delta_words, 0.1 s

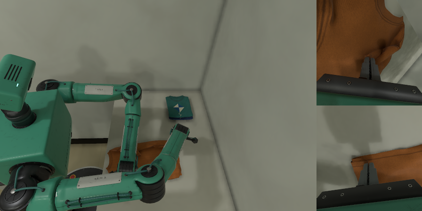R 138 979 572, -3 98 17, -2 17 -99, 2. L -132 985 479, -7 81 59, -32 -57 75, 2. Base. Camera 1018, 3 73 68, 100 -4 0

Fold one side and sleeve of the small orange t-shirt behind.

R right 6 up 2 near 4 tipaway 3 ccw 4 close 2 L open 3 B500500500
